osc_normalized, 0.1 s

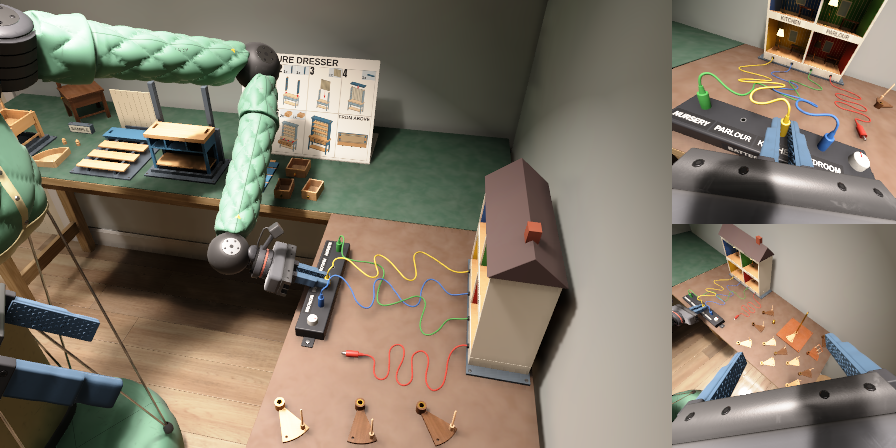R 619 -331 1249, 67 35 -65, 68 -65 34, 110. L 692 198 823, 93 14 -35, 15 -99 0, 11. Base. Camera 873 -541 1595, -16 76 -63, 98 19 -1

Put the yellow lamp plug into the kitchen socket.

[0.000, 0.000, 0.000, 0.000, 0.000, 0.000, -1.00, 0.000, 0.000, 0.000, 0.000, 0.000, 0.000, 0.45, 0.000, 0.000, 0.000]
